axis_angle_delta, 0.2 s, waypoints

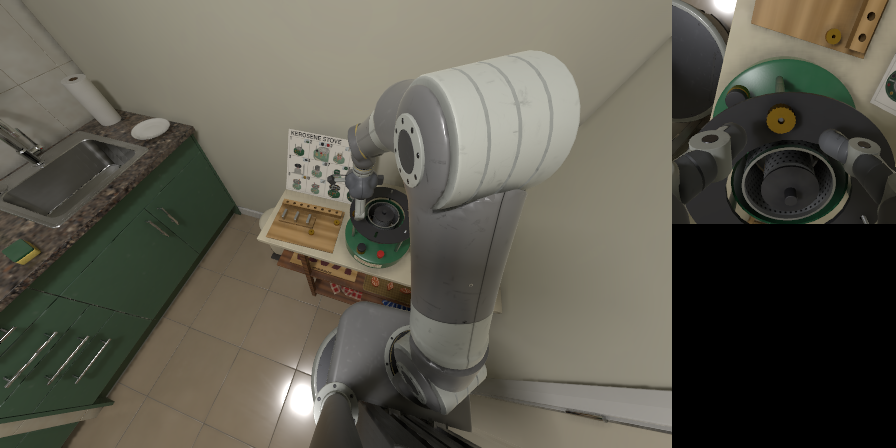R 493 208 1077, 3 0 -100, 98 20 3, 57, tips 0 -42 176, 30 123 159, 0 39 178, -30 121 161. Base. Camera 7 172 1709, 53 12 -84, 23 -97 0

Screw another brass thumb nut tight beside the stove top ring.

position: 0.1 1.6 1.2; rotation: -0.02 0.08 -1.00 5.4; gripper: 5.6; thumb: 0.0 0.0 0.0; index: 0.0 0.2 -0.2; middle: 0.0 0.0 0.0; ring: 0.0 0.4 -0.4
base: 0.0 0.0 0.0
